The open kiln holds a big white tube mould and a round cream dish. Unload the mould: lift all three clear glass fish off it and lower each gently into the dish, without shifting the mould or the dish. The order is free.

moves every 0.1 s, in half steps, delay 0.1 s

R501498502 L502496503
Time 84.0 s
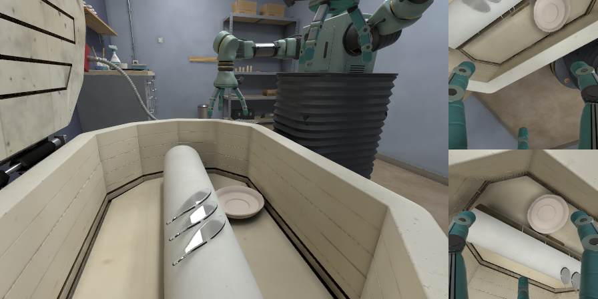C519 R500530463500600500526500404142t500418647i571541647m429541647e510467533 L554486378500600500473500596142t500582647i571459647m429459647e624415373

hold
hold
hold
L501498502
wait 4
R501496504 L500496503t500499500i499501500m501501500
R498488517 L488496504t500491500i492505500m508505500
R494478532 L471496504t500488500i490506500m510506500
R486466555 L445496503t500489500i490505500m510505500
R480454574 L424498504t500492500i491505500m509505500
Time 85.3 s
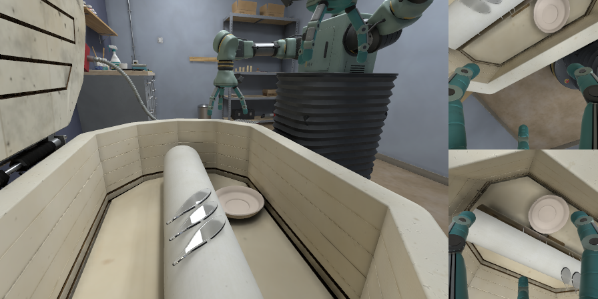C519 R499528466500600500526500404142t500418647i571541647m429541647e509465537 L551486378500600500473500596128t500572647i562464647m438464647e619413374

R476444592 L418496504t500494500i490505500m510505500
R475438603 L424498504t500495500i490506500m510506500
R474432609 L441496504t500495500i491506500m509506500
R474432609 L459498505t500493500i490506500m510506500
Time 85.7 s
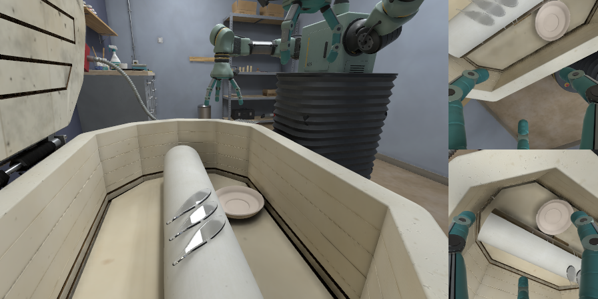C519 R495520479500600500526500404142t500418647i571541647m429541647e508460549 L539486379501600500473500596109t500565647i553469647m447469647e608412377

R474434606 L478496504t500492500i490506500m510506500
R475440598 Lt500492500i490506499m510506499
R480448587 Lt500492499i490506494m510506494
R482456573 Lt500492499i489506490m511506490
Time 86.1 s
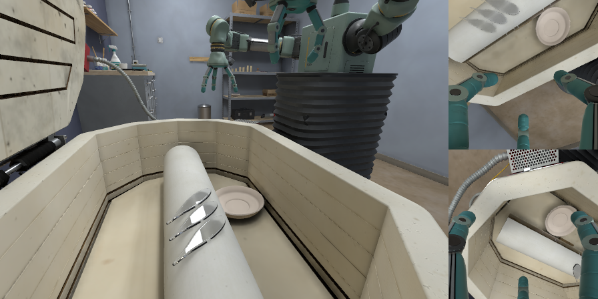C519 R490508499500600500526500404142t500418647i571541647m429541647e509451569 L534486379500600500473500596082t500555647i540477646m460477646e603412379

R487464557 L501498502t500491500i490506487m510506487
R491474542 Lt500488495i496502494m504502494
R495484524 Lt500488492i497501495m503501495
Lt500489489
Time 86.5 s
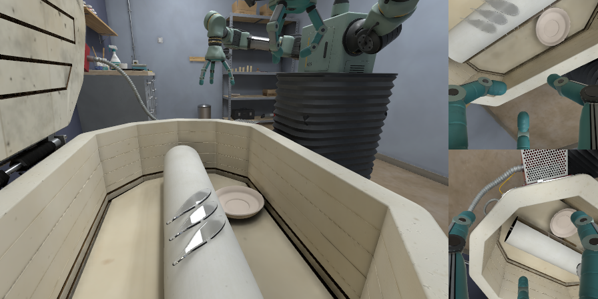C519 R487503509500600500526500404142t500418647i571541647m429541647e511448575 L533486379500600500473500596057t500542644i529483635m471483635e603412379

Lt500491494i497502498m503502498
Lt500491499i491506495m509506495
Lt500500501i500501500m500501500
Lt500500496i501499500m499499500
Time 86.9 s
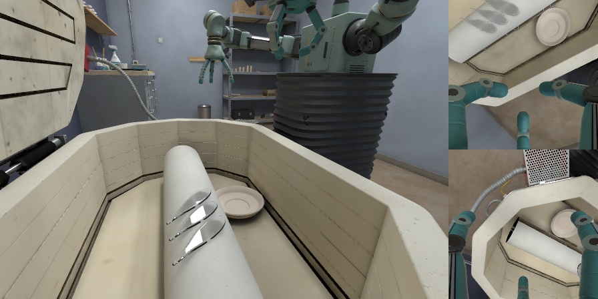C519 R487502509500600500526500404142t500418647i571541647m429541647e511448575 L533486379500600500473500596041t500530637i524487631m476487631e603412379

Lt500502496i505497502m495497502
L502496503
R502496503 L504494502t500500499
L505492504
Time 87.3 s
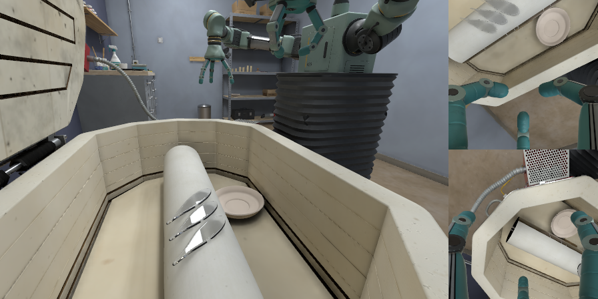C519 R487502509500600500526500404142t500418647i571541647m429541647e511448575 L533486379500600500473500596048t500532633i527484632m473484632e603412379

hold
R502496503
hold
hold
hold
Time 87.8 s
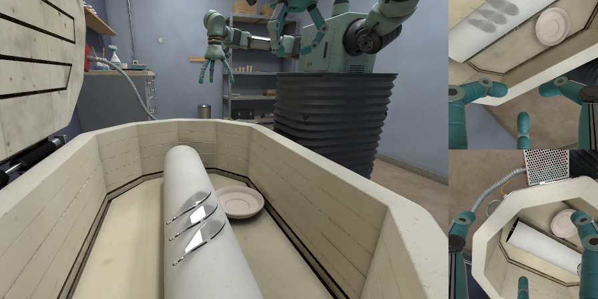C519 R487502509500600500526500404142t500418647i571541647m429541647e511448576 L534486379500600500473500596048t500532633i528484633m472484633e603412379

hold
L502496499500498500500
L505494494500496503500
L509490486501490504500
L515486476502486506500
L520484470502480506500
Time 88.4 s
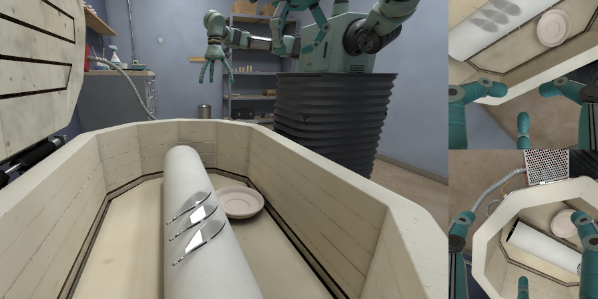C519 R487502509500600500526500404142t500418647i571541647m429541647e511448576 L535485377498600501469499595048t500532633i528484633m472484633e606412378

L524482462503476508500
L528480457506472511500e540506487
L535480449507468512500e548508484
L539478446510464513500e555510484
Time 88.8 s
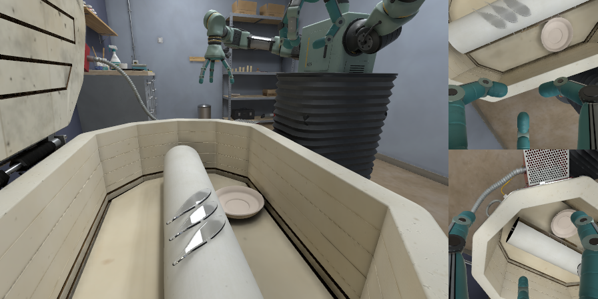C519 R487502509500600500526500404142t500418647i571541647m429541647e511448576 L539482369492600503454494589048t500532633i528484633m472484633e614413375

L544480442511460514500e558516482
L548486440514456515500e563522481
L552492439516452515500e567530480
L552496439520450517500e569536479
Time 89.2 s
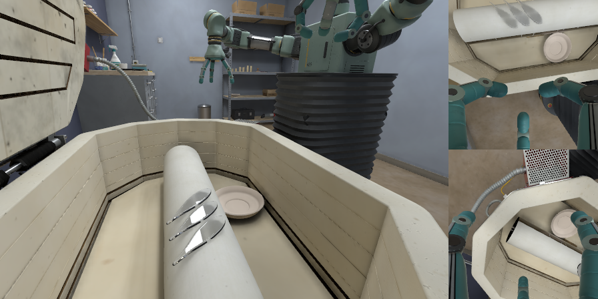C519 R487502509500600500526500404142t500418647i571541647m429541647e511448576 L546480359482598508434482573048t500532633i528484633m472484633e626417372

L553502441523450518500e568546477
L551512445526450518500e568554477
L549522451530448517500e563564478
L542532459535448517500e559572479
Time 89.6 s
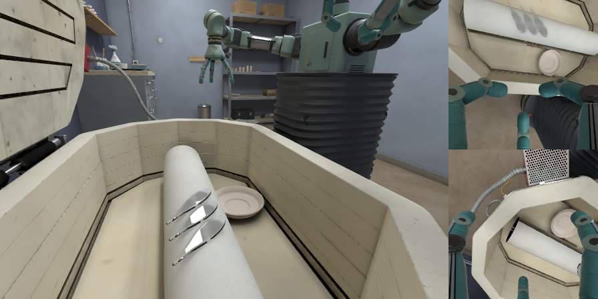C519 R487502509500600500526500404142t500418647i571541647m429541647e511448576 L555482349468593515419465547048t500532633i528484633m472484633e639426368

L533540468538450517500e549580479
L522548476542454516500e540588480
L508554487545456517500e527594480
L493558498548460514500e517600482
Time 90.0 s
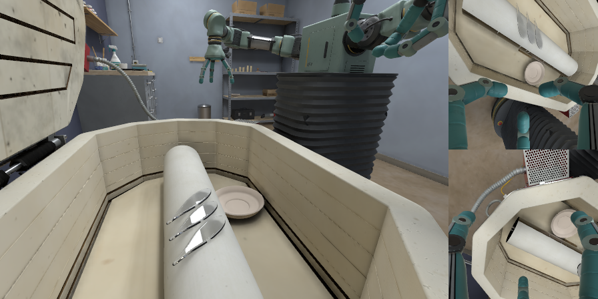C519 R487502509500600500526500404142t500418647i571541647m429541647e511448576 L558490344453584526415449511048t500532633i528484633m472484633e648441364

L477560509550464513500e502604483
L461562524552468509500e485608484
L443560537553472508500e469610485
L427554549552478506500e453608487
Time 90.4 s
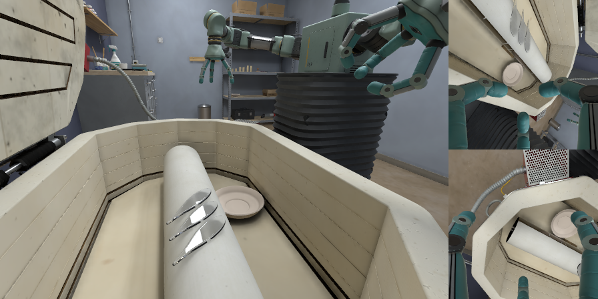C519 R487502509500600500526500404142t500418647i571541647m429541647e511448576 L553499346442573537419445481048t500532633i528484633m472484633e648453362

L412544560552482506500e438598491
L398534573550488503500e422590496
L388526583546492498500e403576497
L382524593541496492500e392564503
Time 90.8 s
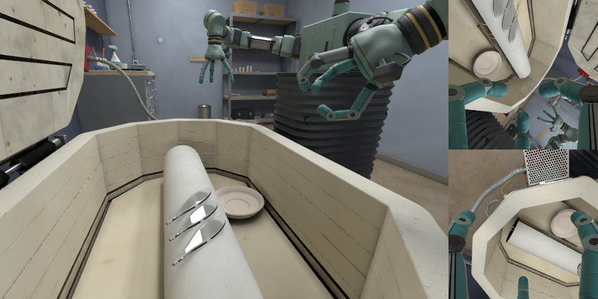C519 R487502509500600500526500404142t500418647i571541647m429541647e511448576 L538507356436558551423453457048t500532633i528484633m472484633e639470361

L381524601535500484500e384548509
L384532606528502477500e375532513
L393542607516502468500e373516517
L407552599505502464500e379506522
